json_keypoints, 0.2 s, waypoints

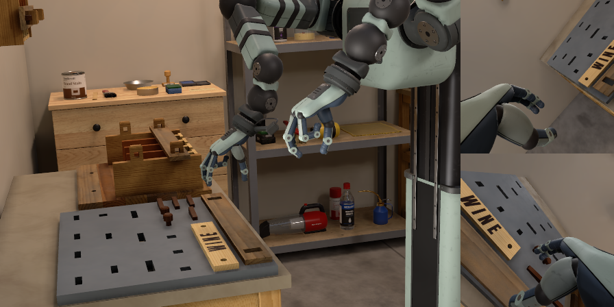R 479 -38 125, 0 -1 -100, 99 -17 0, 72, tips 13 -3 104, 20 82 106, 5 81 105, -8 34 55. L 473 349 268, 0 0 -100, -98 19 0, 35, tips 13 -16 104, 20 -63 105, 5 -63 105, -8 -34 55. Base. Camera 1040 1363 540, -37 -90 -23, -92 39 -5
{"right": {"points": [479.3, -37.6, 244.9, 433.5, -30.4, 125.1, 524.0, -46.1, 124.7], "thumb": [12.8, -2.7, 104.4], "index": [20.2, 82.1, 105.6], "middle": [5.1, 81.4, 105.2], "ring": [-8.1, 33.7, 55.1]}, "left": {"points": [472.8, 348.7, 388.5, 446.5, 353.9, 268.4, 500.1, 343.8, 268.6], "thumb": [12.8, -15.8, 104.1], "index": [19.8, -62.6, 105.3], "middle": [5.2, -63.3, 105.4], "ring": [-8.2, -33.9, 55.0]}, "base": [0.0, 0.0, 0.000]}

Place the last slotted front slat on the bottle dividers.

{"right": {"points": [479.4, -36.7, 201.8, 433.1, -31.1, 81.9, 524.6, -44.6, 81.7], "thumb": [12.8, -3.3, 104.4], "middle": [5.0, 81.2, 105.2]}, "left": {"points": [472.7, 347.6, 388.9, 446.4, 353.2, 268.8, 499.9, 342.8, 268.9], "thumb": [12.0, -16.3, 104.1], "index": [19.8, -62.2, 105.3], "middle": [5.2, -62.7, 105.4], "ring": [-8.2, -33.8, 54.2]}, "base": [-0.1, 0.1, 0.000]}
